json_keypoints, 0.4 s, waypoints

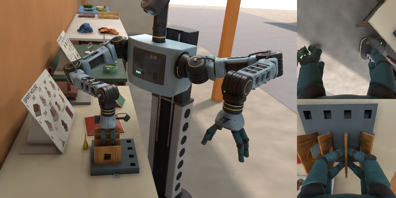R 388 31 845, 0 -1 -100, 64 77 0, 0, tips 19 -8 130, 19 7 131, -19 7 131, -19 -9 130. L 304 506 1006, 0 0 -100, 0 -100 0, 112, tips 19 66 131, 19 -66 131, -19 -66 131, -19 66 131. Base. Camera 1068 800 1500, -71 -58 -40, -65 75 6
{"right": {"points": [387.8, 32.2, 965.0, 381.9, 23.7, 845.0, 394.7, 39.1, 845.0], "thumb": [18.9, -8.3, 129.8], "index": [18.6, 6.9, 130.6], "middle": [-18.6, 6.7, 130.8], "ring": [-18.6, -8.6, 130.3]}, "left": {"points": [303.8, 506.0, 1126.2, 303.5, 439.9, 1006.4, 303.5, 571.6, 1006.1], "thumb": [18.6, 66.1, 131.0], "index": [18.6, -66.2, 131.0], "middle": [-18.6, -66.2, 131.0], "ring": [-18.6, 66.2, 131.0]}, "base": [0.0, 0.0, 0.000]}

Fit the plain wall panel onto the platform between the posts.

{"right": {"points": [387.7, 31.9, 991.0, 381.8, 23.3, 871.1, 394.6, 38.6, 871.0], "thumb": [18.9, 19.8, 110.6], "index": [18.6, -34.2, 93.4], "middle": [-18.6, -34.6, 93.2], "ring": [-18.6, 32.5, 94.1]}, "left": {"points": [303.6, 505.9, 1126.3, 303.5, 439.9, 1006.4, 303.5, 571.6, 1006.2]}}
